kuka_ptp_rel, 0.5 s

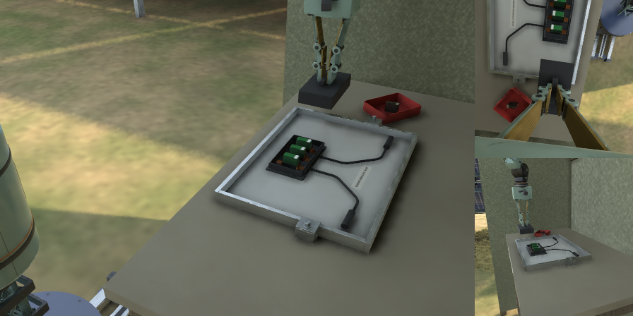R joints 43 48 79 0 52 -43, 708 -625 133, 2 -1 -100, 0 100 -1, 13. Torso joints 166. Base. Camera -409 -972 635, 73 40 -56, 48 -88 -1

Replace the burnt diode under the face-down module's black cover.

PTP_REL {A1 7.68, A2 -6.80, A3 15.69, A4 -0.05, A5 -8.93, A6 -7.61}
GRIP(0.0)
